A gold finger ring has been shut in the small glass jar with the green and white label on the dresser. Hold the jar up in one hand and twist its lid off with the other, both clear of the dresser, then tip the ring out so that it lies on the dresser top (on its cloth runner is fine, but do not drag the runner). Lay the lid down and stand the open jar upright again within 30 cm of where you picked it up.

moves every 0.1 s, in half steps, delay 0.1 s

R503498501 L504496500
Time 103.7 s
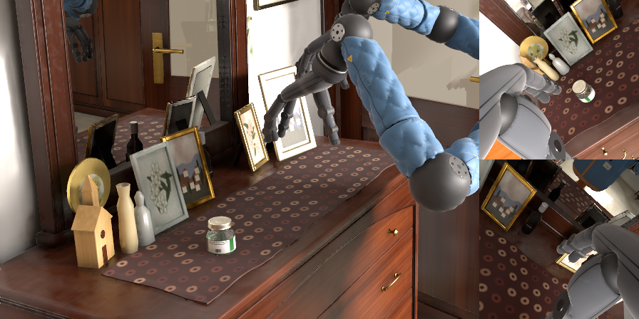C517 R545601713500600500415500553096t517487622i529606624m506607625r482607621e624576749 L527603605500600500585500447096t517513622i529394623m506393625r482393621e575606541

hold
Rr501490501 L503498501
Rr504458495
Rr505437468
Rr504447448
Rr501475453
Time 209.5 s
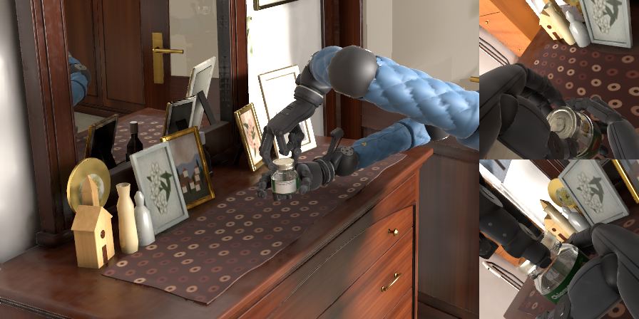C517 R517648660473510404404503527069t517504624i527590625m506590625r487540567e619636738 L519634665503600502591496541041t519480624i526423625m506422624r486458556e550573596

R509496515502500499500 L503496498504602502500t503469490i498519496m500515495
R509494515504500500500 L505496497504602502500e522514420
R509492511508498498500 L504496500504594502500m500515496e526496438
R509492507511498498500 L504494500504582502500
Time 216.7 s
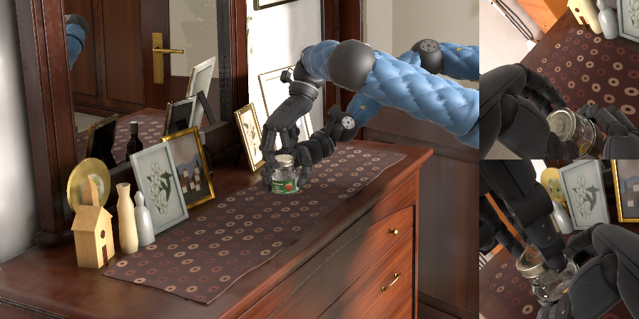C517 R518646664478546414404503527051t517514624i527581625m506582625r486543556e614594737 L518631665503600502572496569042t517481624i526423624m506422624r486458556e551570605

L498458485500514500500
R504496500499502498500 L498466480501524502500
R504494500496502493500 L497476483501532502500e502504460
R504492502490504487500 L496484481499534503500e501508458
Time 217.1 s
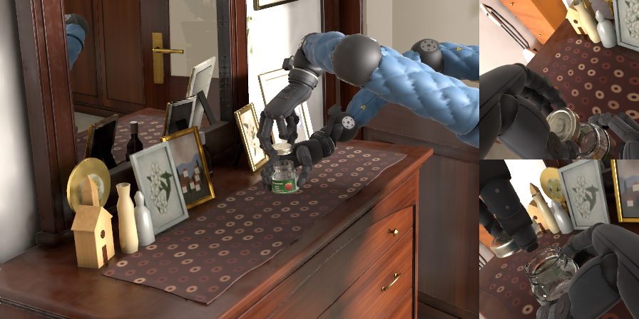C517 R519646664477546414404503527051t518514624i527581625m506581625r486543556e614594736 L517624662503600502577496564042t517481624i526423624m506422624r486458556e552567600

R503490510484508481500 L498488480499534503500e501510455
R506488515480510477500 L498492480500536500500
R508490518479510476500 L497494479500536500500
R510494522478508474500 L496496477501536502500
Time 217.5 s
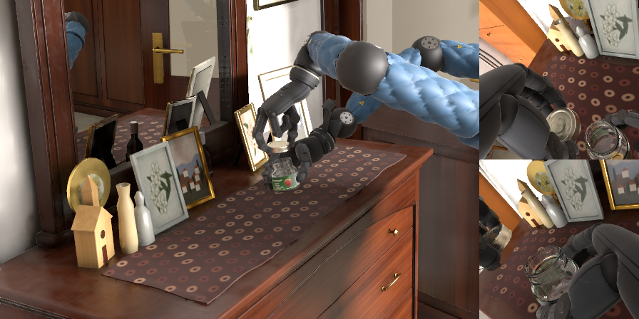C517 R519644666479539411407520531051t518514624i527581625m506581625r486543556e614592737 L516622658503600501592497538042t517481624i526423624m506422624r486458556e553569589

R512496528478508474500 L497500476501536502500
R514500531478510474500 L497504476500534500500
R515502533478510471500e509512527 L496506474500534500500
R515504537478510471500e510522533 L495508475499536503500
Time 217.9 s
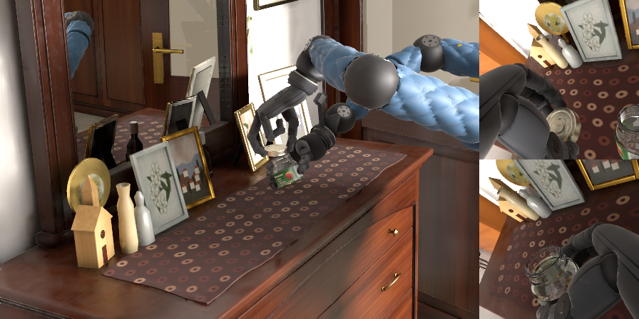C517 R521644671479528406416543532051t518514624i527581625m506581625r486543556e616592742 L514622652503600501599497512042t517481624i526423624m506422624r486458556e555573577

R516504542478510474500t502533492m500482496 L496510477499536503500
R517502544478510474500 L497512479501534502500
R518504543478510474500 L498516478500534500500
R518504543478510474500 L498518478500536500500
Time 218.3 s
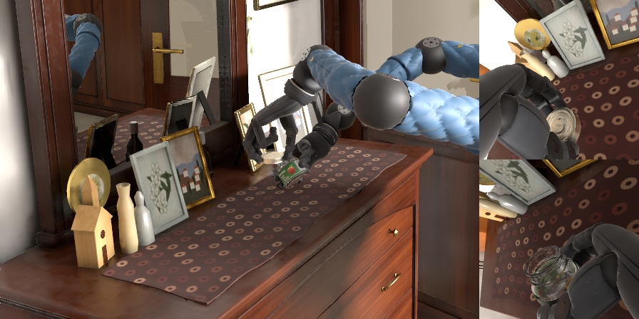C517 R523645680476516404430565529051t517514624i527581625m506582625r486543556e619595750 L512625647502600500599498485042t517481624i526423624m506422624r486458556e557580567

R518504543477508472500 L498520480501536502500
R518504543478508471500 L499522482501536502500
R518506545479510473500 L500524484500536500500
R517508544478510474500 L499526487500534500500
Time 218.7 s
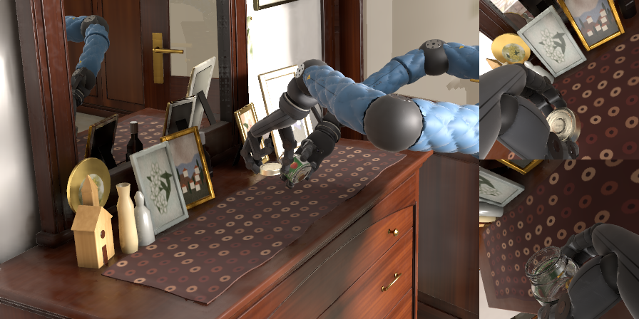C517 R526646688472506404445581521051t517514624i527581625m506582625r486543556e623598757 L511629643501600500592499461042t517481624i526423624m506422624r486458556e561587558

R517508541478510474500 L499526491501534502500
R518508538478510474500 L500526493501532502500
R516510535478510474500 L501524495501530502500
R514510531478510474500 L503516498500522500500
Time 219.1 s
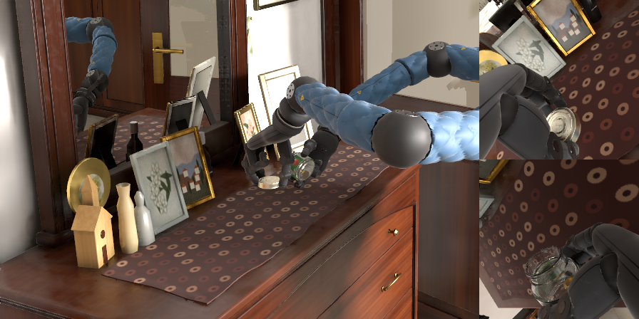C517 R529648698464496407467594508051t517514624i527581625m506582625r486543556e627601762 L510637640501600500577500436042t517481624i526423624m506422624r486458556e563592554

R516510530478508474500e504510507 L503510498500512500500
R515512526478508474500e502510503 L503502501500506500500t503468491i499517497
R512510521479510473500e502514503
R511508514478510471500e501518502
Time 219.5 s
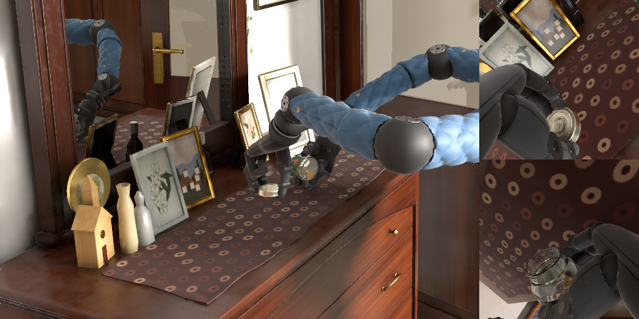C517 R531651704457489411485599495051t517514624i527581625m506582625r486543556e629603765 L510640640500600500569500428042t517481624i526423624m506422624r486458556e563594553

R508504509478510474500e499514498
R505502504478510474500e494510494
R505502501478510474500
R506500499478510474500
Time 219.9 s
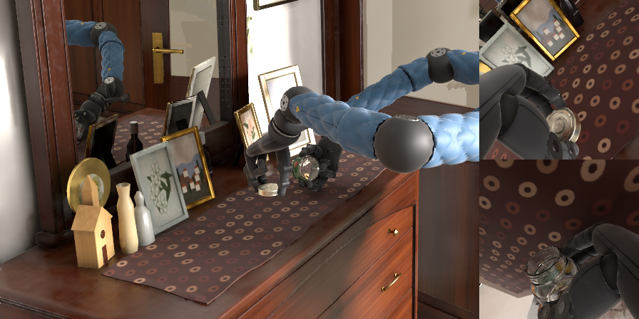C517 R532653707445484418507597476051t517514624i527581625m506582625r486543556e629605765 L510640640501600500569500428042t517481624i526423625m506422624r486458556e563594553

R506498499478510474500
R506498499477510472500 L504496500
R504500500478510471500
R505502497479508473500
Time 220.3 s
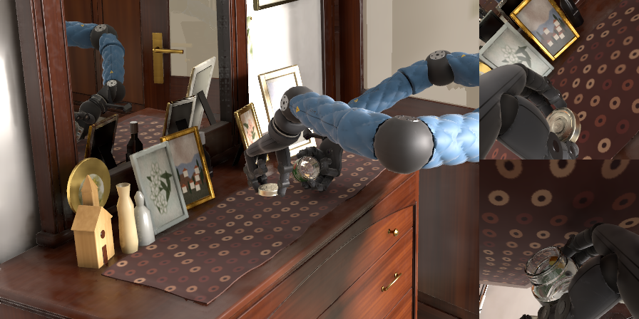C517 R533653708436483426524588459051t517514624i527581625m506582625r486543556e629607766 L510640640501600500569500428042t517481624i526423625m506422624r486458556e563594553

R505504497478510474500
R506504499478510474500
R505504501478510474500
R504504500480508477500e496510493
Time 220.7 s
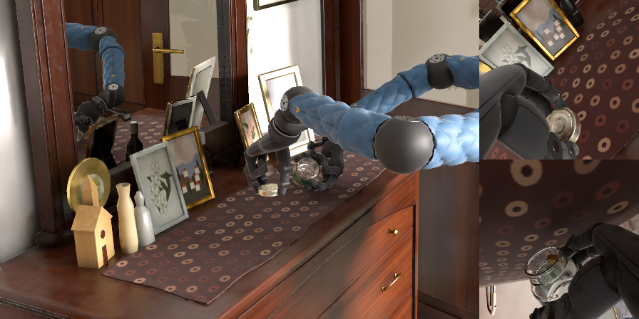C517 R533655707427485433538573443051t517514624i527581625m506582625r486543556e629609765 L510640640501600500569500428042t517481624i526423625m506422624r486458556e563594553

R506506499483508480500
R503502498489506486500
R504500500492502491500
R504498500
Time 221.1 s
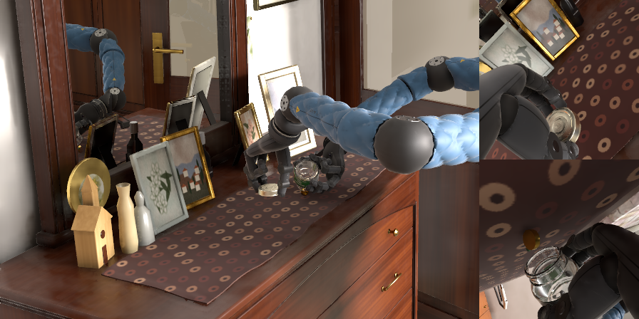C517 R533657707421489440544558432051t517514624i527581625m506582625r486543556e629611765 L510640640501600500569500428042t517481624i526423625m506422624r486458556e563594553

R503498501
hold
hold
R504496502500502500500
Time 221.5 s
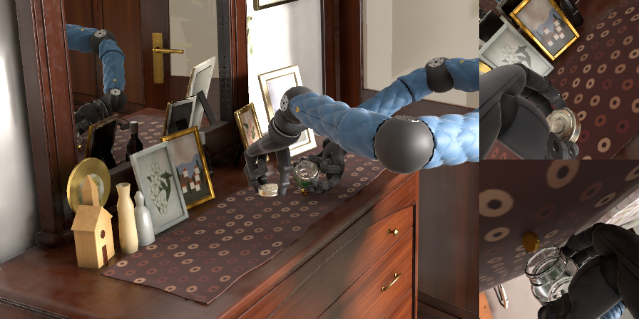C517 R533657707421489440545556431051t517514624i527581625m506582625r486543556e628611765 L510640640501600500569500428042t517481624i526423625m506422624r486458556e563594553

R500498504
R499498510497500499500
R497502511496500498500
R496502514496500498500
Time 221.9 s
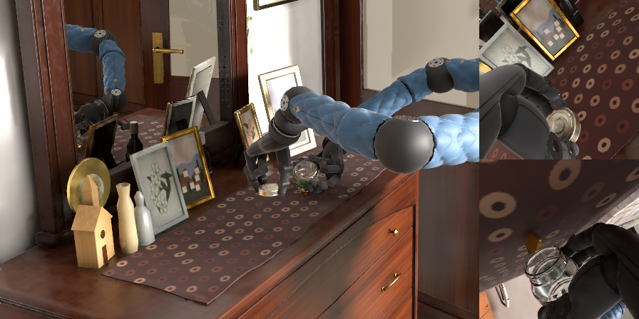C517 R532657708421489440545556430051t517514624i527581625m506582625r486543556e628612765 L510640640501600500569500428042t517481624i526423625m506422624r486458556e563594553

R496502514496500498500
R496502514496500498500
R496500514
R495498515
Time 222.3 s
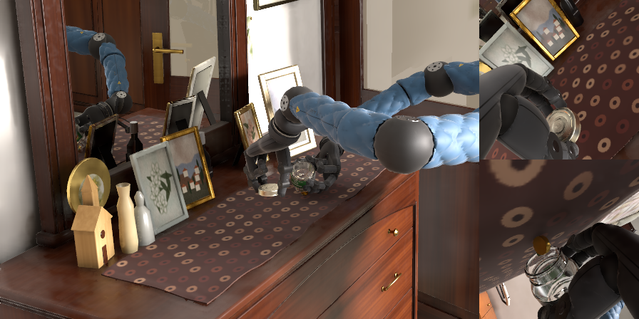C517 R531658711420489441546553429051t517514624i527581625m506582625r486543556e627614763 L510640640501600500569500428042t517481624i526423625m506422624r486458556e563594553

R495498515
R496498514
R498496513
R499496510
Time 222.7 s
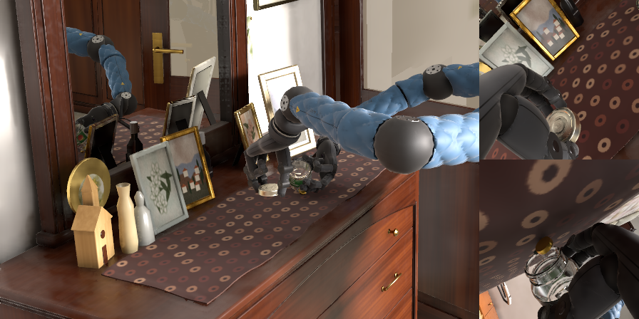C517 R529658715420489441546552428051t517514624i527581625m506582625r486543556e626615761 L510640640501600500569500428042t517481624i526423625m506422624r486458556e563594553

R500496507
hold
hold
hold
